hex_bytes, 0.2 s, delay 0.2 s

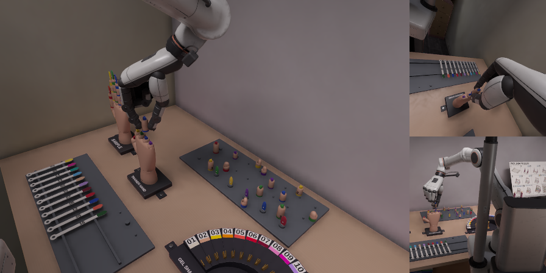R -146 339 592, -6 100 0, -99 -6 9, 3, tips 21 49 176, 22 82 178, 9 64 90, -14 60 80, -31 60 72. Base. Camera 548, 1 54 84, 100 -2 0

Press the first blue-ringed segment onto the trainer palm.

80780084C80B7FC800FFF800800800800800800800800800800800800800800800800800800
